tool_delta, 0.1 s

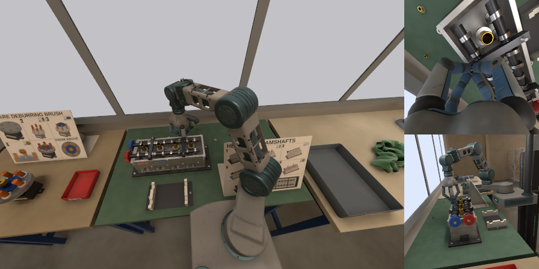R -110 565 505, 0 100 0, -95 0 -30, 8, tips 0 -14 154, 15 0 154, 0 13 153, -13 0 154. Base. Head -6 49. Camera 743, 0 75 66, 100 0 0

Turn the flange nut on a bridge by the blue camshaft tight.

R501499500500500444520t500489505i509500505m500511506r489500505 B500500500 E499500
